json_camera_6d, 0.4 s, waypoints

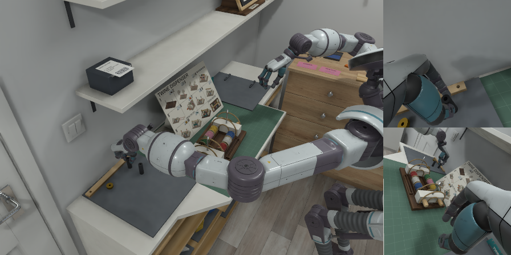R 407 -221 1577, -16 80 57, -93 7 -35, 28, tips 21 34 153, 30 82 155, 6 82 154. L -290 145 1373, 8 67 74, 92 24 -31, 4, tips 21 -40 152, 24 -74 154, 9 -54 81. Base. Camera 1034, -1 -78 -63
{"right": {"position": [0.407, -0.221, 1.577], "rotation": [0.321, 0.590, -0.741, -0.934, 0.066, -0.351], "gripper": 0.028, "thumb": [0.021, 0.034, 0.153], "index": [0.030, 0.082, 0.155], "middle": [0.006, 0.082, 0.154]}, "left": {"position": [-0.290, 0.145, 1.373], "rotation": [0.388, -0.704, 0.595, 0.919, 0.242, -0.312], "gripper": 0.004, "thumb": [0.021, -0.040, 0.152], "index": [0.024, -0.074, 0.154], "middle": [0.009, -0.054, 0.081]}, "base": [0.000, 0.000, 0.000]}

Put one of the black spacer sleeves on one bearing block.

{"right": {"position": [0.407, -0.221, 1.577], "rotation": [0.321, 0.590, -0.741, -0.934, 0.066, -0.351], "gripper": 0.028, "thumb": [0.022, 0.034, 0.153], "index": [0.030, 0.083, 0.155], "middle": [0.006, 0.082, 0.154]}, "left": {"position": [-0.289, 0.145, 1.371], "rotation": [0.388, -0.704, 0.595, 0.919, 0.242, -0.312], "gripper": 0.000, "thumb": [0.023, -0.048, 0.150], "index": [0.025, -0.068, 0.153], "middle": [0.009, -0.055, 0.079]}, "base": [0.000, 0.000, 0.000]}
